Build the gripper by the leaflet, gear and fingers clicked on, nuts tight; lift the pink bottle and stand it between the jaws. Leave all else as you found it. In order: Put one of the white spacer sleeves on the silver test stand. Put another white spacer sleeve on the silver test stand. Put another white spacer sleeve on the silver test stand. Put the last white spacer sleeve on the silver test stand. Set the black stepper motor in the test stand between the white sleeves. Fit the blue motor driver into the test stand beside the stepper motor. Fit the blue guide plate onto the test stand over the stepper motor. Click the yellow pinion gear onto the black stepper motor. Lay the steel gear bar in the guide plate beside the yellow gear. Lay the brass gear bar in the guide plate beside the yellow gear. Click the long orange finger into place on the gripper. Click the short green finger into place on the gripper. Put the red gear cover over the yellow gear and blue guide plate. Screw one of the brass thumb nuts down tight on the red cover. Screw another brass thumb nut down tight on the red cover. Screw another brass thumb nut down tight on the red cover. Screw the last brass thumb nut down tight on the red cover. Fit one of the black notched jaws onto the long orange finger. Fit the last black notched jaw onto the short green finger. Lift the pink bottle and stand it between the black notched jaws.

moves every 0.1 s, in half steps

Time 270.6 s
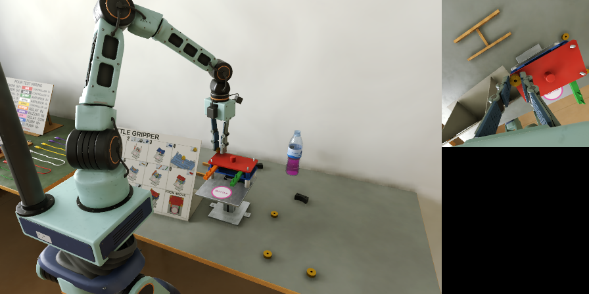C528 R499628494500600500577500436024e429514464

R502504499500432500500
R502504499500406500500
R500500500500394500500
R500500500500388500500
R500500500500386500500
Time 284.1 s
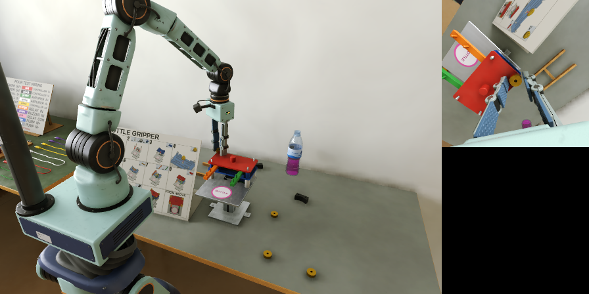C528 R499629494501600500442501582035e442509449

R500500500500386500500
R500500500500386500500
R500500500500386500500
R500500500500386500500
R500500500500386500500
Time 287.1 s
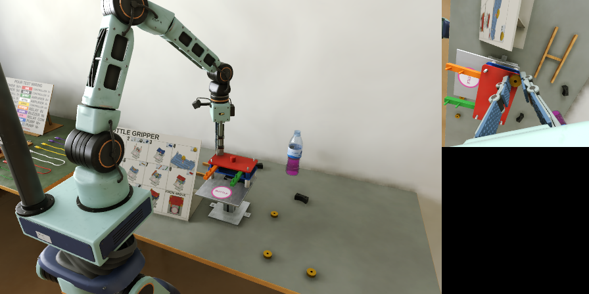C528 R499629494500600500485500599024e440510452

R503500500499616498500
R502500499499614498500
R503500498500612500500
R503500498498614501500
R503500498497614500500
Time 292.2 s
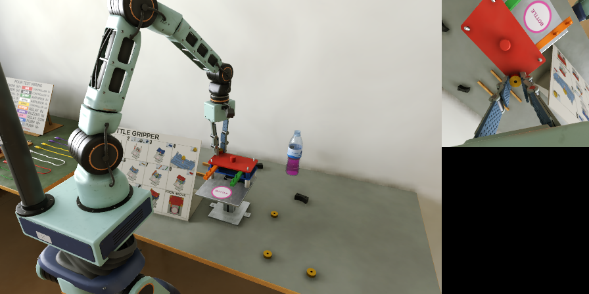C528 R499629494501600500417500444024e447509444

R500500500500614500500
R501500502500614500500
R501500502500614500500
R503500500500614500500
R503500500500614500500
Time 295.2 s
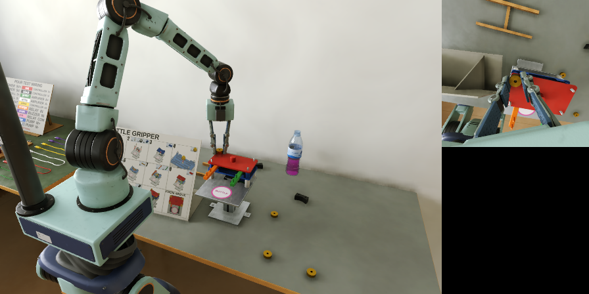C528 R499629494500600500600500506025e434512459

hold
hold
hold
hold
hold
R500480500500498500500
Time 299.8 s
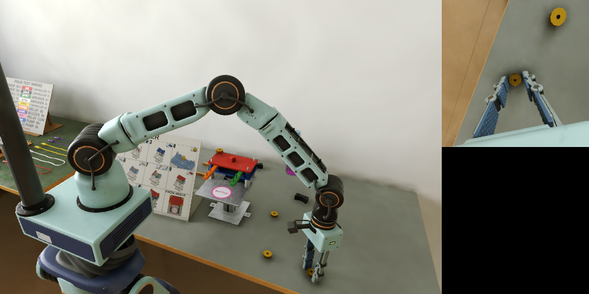C528 R567681401500600500469500595028e502556421

hold
hold
hold
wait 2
R497482502500498500500
R493462510500494500500
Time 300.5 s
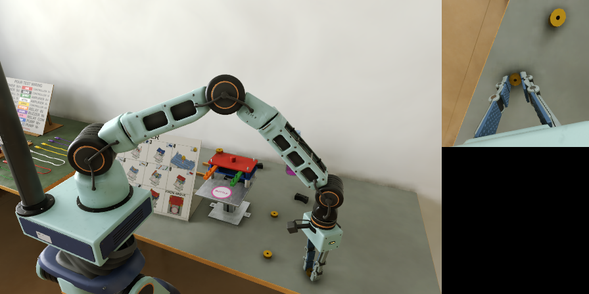C528 R567680401500600500468500595025e502554421

R481444531500476500500
R464436553500456500500
R453426568500438500500
R448422572500426500500
R449420573500418503500
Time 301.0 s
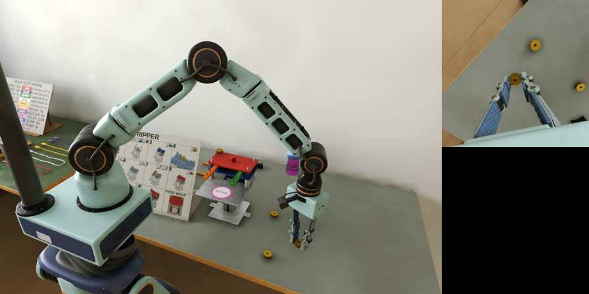C528 R559664413501600500436501577025e490535426

R449420573500412503500
R449422573500408503500
R451422572500408500500
R453424571500408500500
R451424570500408503500
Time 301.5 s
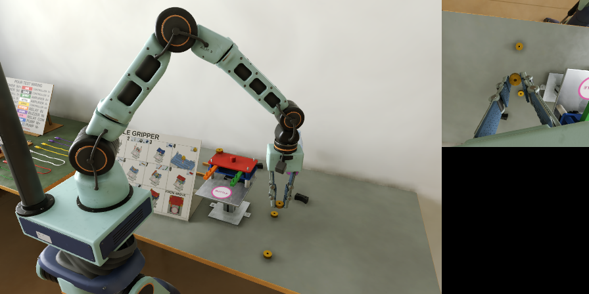C528 R544641435501600499400501496025e473519427

R451422572500408503500
R449422573501410502500
R447424577500412500500
R446432579500420500500
R446456579501432502500
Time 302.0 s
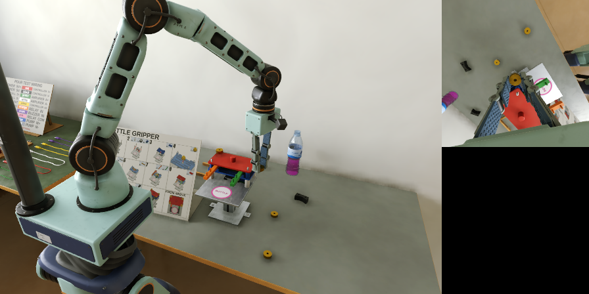C528 R530621455502600499436501423025e457509427

R451486570500446503500
R472516543501464502500
R490532517501482502500
R500526503
R502510499
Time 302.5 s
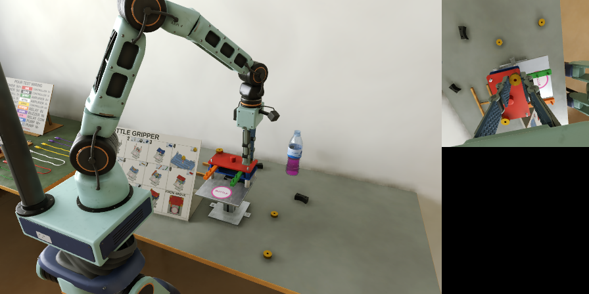C528 R523623465500600499461500408025e456509429

hold
hold
hold
R500504500
R499510498
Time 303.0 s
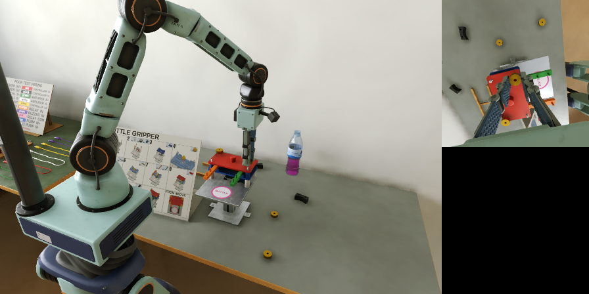C528 R523624465500600500461500408025e456509429

R498512497
R500510497
R500510497500498497500
R500512500
R500512500500500500500
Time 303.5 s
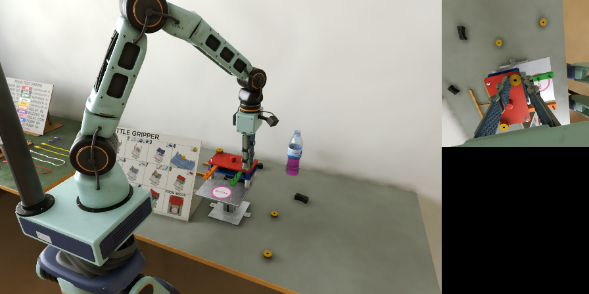C528 R523627464501600500461500408025e457509429

R500512500
hold
R500500500
hold
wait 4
R500500500500534500500
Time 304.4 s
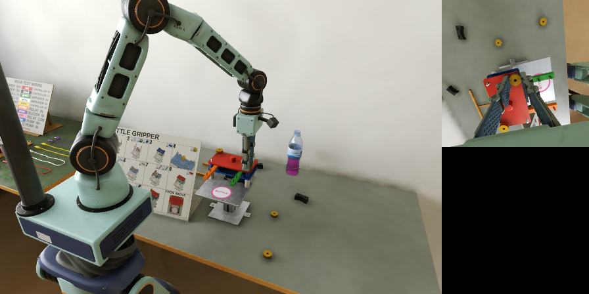C528 R523628464501600500458500409024e458510429

R500500500500570500500
R500500500500592500500
R500500500500606500500
R500500500500614500500
R499500498500616500500
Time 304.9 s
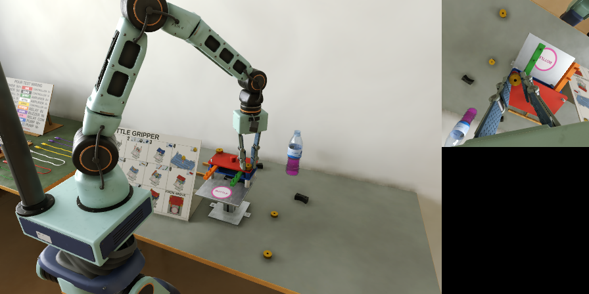C528 R523628465501600499402501480024e456510433

R499500498502616499500
R499500498502614499500
R499500498500614500500
R499500498500614500500
R497500500500614500500
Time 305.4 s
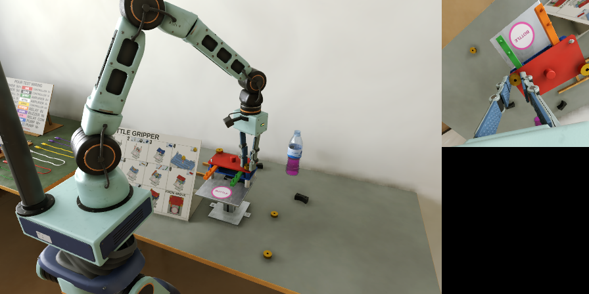C528 R523628464502600500436501576024e454510437

R497500500501616502500
R497500500501616502500
R497500500501614502500
R497500500501614502500
R497500500503614500500
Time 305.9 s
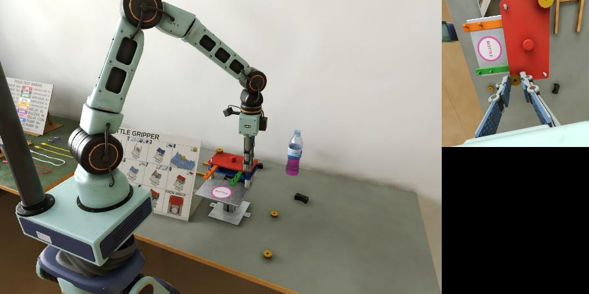C528 R523628464501600499537500593024e452510443

R497500502502614499500
R497500502502616499500
R497500502503616500500
R498502501503614500500
R500502503500614500500
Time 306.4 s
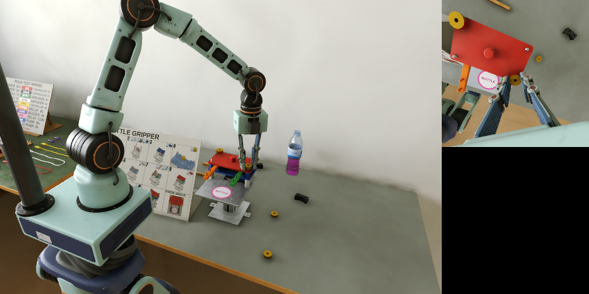C528 R523628464501600500597499522024e449511448

R500502503500614500500
R500502503502616499500
R500502503502612499500
R500502503500600500500
R501502502500582500500
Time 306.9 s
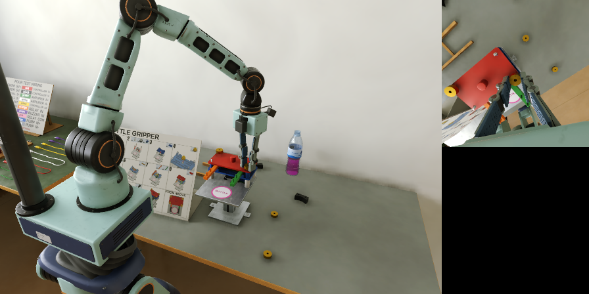C528 R523628464501600499564499423024e447514456

R501502502500548500500
hold
hold
hold
R501502502500466500511
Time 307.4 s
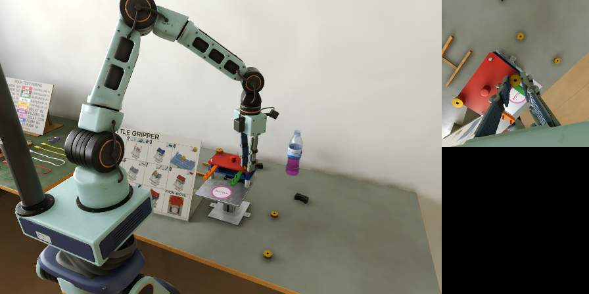C528 R523628464501600499554499416024e446514458

R501502502500432500500
R501502502500406500500
R500498500500392500500
R499498498500386500500
R499500498500386500500
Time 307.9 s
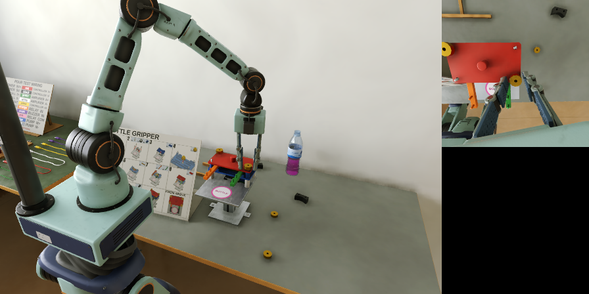C528 R523628464501600500600499494035e448512451

R500500500500386500500
R500500500500386500500
R500498500500388500500
R500500500500388500500
R500500500499386498500
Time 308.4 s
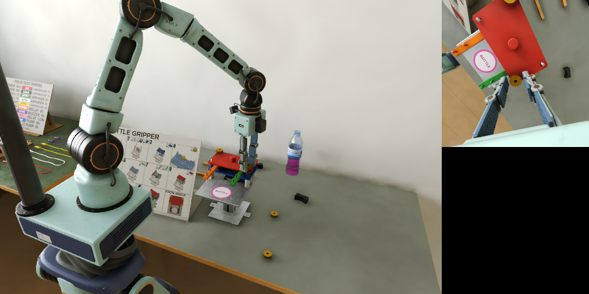C528 R523628464501600500553499585035e451511445

R500500500499386498500
R500500500498388501500
R500500500498386501500
R500500500500386500500
R500500500500386500500
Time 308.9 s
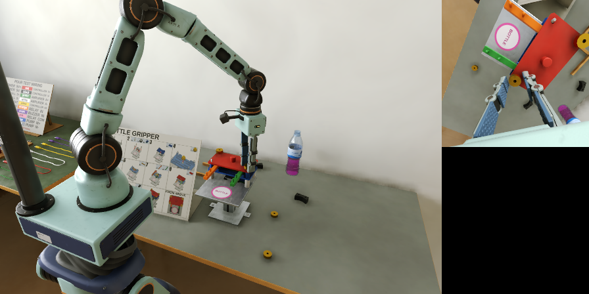C528 R523628464501600500461501592035e453510439

R500500500500388500500
R500500500498386501500
R500500500498386501500
R500500500500386500500
R500500500500386500500
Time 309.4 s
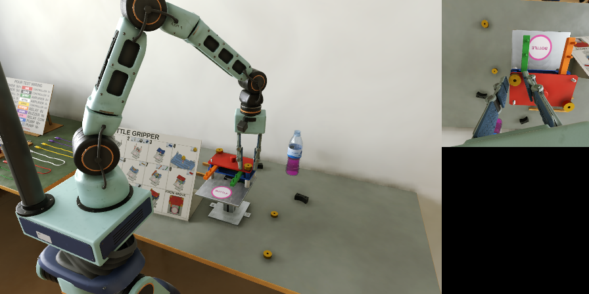C528 R523628464501600500400501500035e455510435

R500500500499386498500
R500500500500386500500
R500500500500386500500
R500500500500388500500
R500500500500390500500
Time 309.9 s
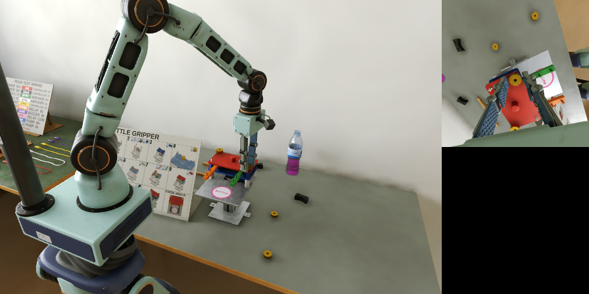C528 R523628464501600500443500418035e457510430

R500500500500402500500
R500500500500424500480
R500500500500484500500
R500500500500548500500
R500500500500590500500
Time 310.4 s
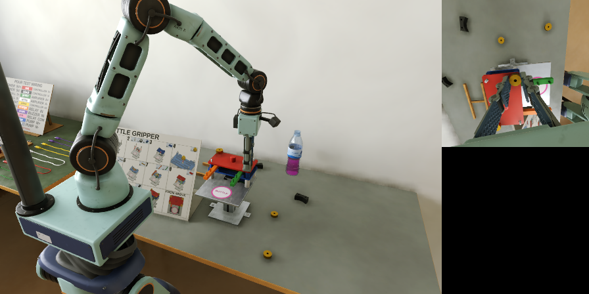C528 R523628464501600500466500406024e458510429

R500500500500608500500
R500500500500612500500
R500500500500614500500
R500500500500614500500
R500500500500614500500
